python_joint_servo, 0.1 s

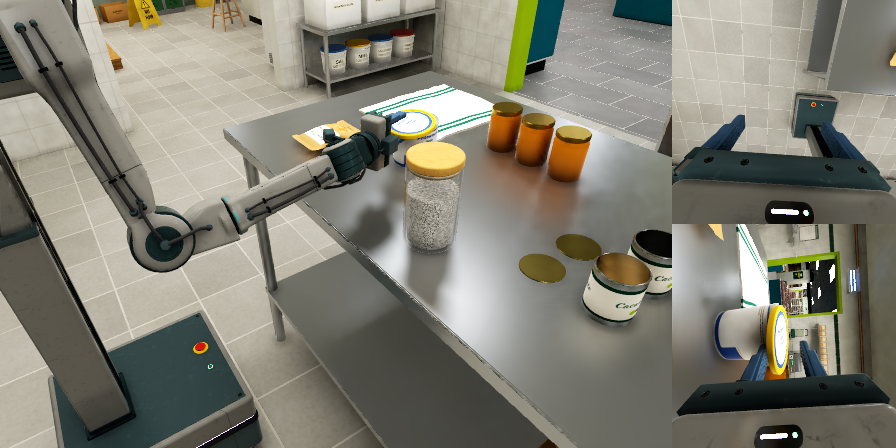R joints 6 21 91 83 -22 -151, 689 -319 1018, 94 34 -5, 5 1 100, 44. L joints -17 144 122 131 -48 25, 451 379 1251, 0 0 -100, 0 -100 0, 110. Torso joints 879. Camera 65 -1079 1459, 41 70 -58, 84 -54 -5
right.servo_j([0.111, 0.364, 1.594, 1.457, -0.385, -2.644])
right.gripper.move(0.044)
left.servo_j([-0.303, 2.515, 2.131, 2.294, -0.845, 0.432])
left.gripper.move(0.110)
torso.move(0.879)

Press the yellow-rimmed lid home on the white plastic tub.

right.servo_j([0.089, 0.380, 1.616, 1.466, -0.377, -2.637])
